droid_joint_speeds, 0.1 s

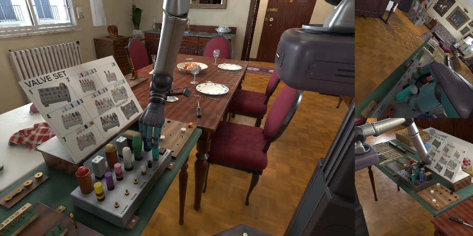R joints 6 85 -8 76 -117 -62 17, 474 42 138, -3 17 -98, -20 96 18, 28, tips 15 25 125, 23 69 126, 6 69 125, -10 41 66, -21 39 59. Torso joints 968. Base. Camera 183 541 558, 34 -81 -49, -92 -40 2

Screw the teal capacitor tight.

[-0.26, 0.16, -0.15, -0.47, -0.50, -0.45, -0.17, 0.70, 0.000, 0.000, 0.000, 0.000, 0.000, 0.000, 0.000, 0.000, 0.000, 0.000, 0.000, 0.000, 0.000, 0.000, 0.000, 0.000, 0.000, 0.000, 0.00]
